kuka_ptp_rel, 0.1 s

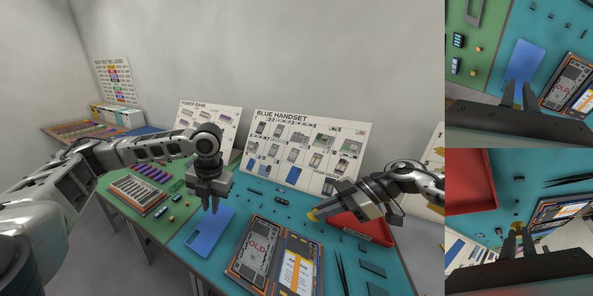R joints 88 27 -98 64 -43 71 -76, 515 -44 62, -23 66 -72, -97 -24 9, 14. L joints 76 59 -69 125 88 -101 74, 357 222 84, 1 1 -100, 16 -99 -1, 17. Torso joints 319. Base. Camera 119 46 422, 77 45 -46, 50 -87 0

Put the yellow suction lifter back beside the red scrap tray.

R: PTP_REL {A1 -1.19, A2 -4.01, A3 0.92, A4 -9.04, A5 0.15, A6 2.14, A7 -3.43}
R: GRIP(0.0)
L: PTP_REL {A1 -0.02, A2 0.02, A3 0.00, A4 -0.04, A5 -0.01, A6 0.02, A7 -0.06}
